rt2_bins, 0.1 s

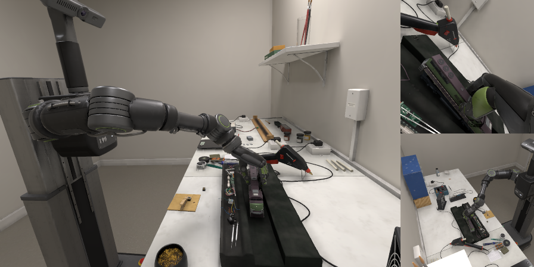R 635 -30 74, 2 -12 -99, 100 -1 2, 18, tips 16 33 113, 25 68 113, 7 67 114, -11 66 111, -28 75 99. Camera 566 -599 391, -16 95 -25, 99 15 -8

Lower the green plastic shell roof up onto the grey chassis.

0 128 128 128 128 128 128 247 128 128 128 128 128 128 128 128 128 128 128 128 128 128 128
